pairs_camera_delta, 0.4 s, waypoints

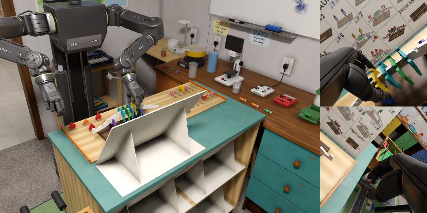R -388 20 1000, -4 86 51, 64 41 -64, 19, tips 13 24 105, 20 55 105, 5 55 105, -9 34 55, -19 34 49. L -117 2 1173, -4 86 50, -64 -41 65, 30, tips 11 -8 105, 13 -65 106, 5 -36 56, -8 -35 50, -18 -34 45. Base. Camera 721, 4 -86 -51

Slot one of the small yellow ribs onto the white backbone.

R: position x=+0 y=+0 z=+0 rotation rx=+0.0 ry=-0.1 rz=+0.0 grip=+1 thumb thumb_x=+0 thumb_y=+0 thumb_z=-1 index index_x=+0 index_y=+0 index_z=+0 ring ring_x=+0 ring_y=+0 ring_z=+0 little little_x=+1 little_y=+0 little_z=-1 | L: position x=+2 y=-10 z=-4 grip=+8 thumb thumb_x=+0 thumb_y=+6 thumb_z=+0 index index_x=+0 index_y=-8 index_z=+0 middle middle_x=+0 middle_y=+0 middle_z=+1 ring ring_x=+0 ring_y=+1 ring_z=+1 little little_x=+0 little_y=+1 little_z=+1 | base forward=+0 left=+0 turn_left=+0.0
